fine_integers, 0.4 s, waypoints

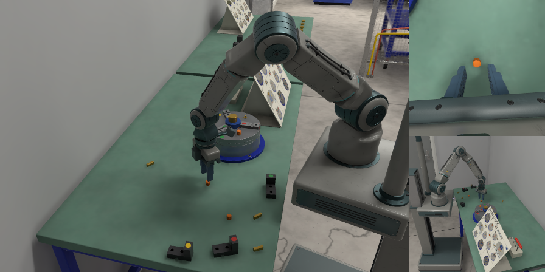R 465 201 888, 0 0 -100, -83 55 0, 35. Base. Camera -47 1029 1679, 44 -71 -55, -86 -51 -4
46532,20067,88836,14867,-27669,14,3490,0,0,0

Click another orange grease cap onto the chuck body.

46491,19951,85420,14886,-27686,-11,3490,3,-2,-1
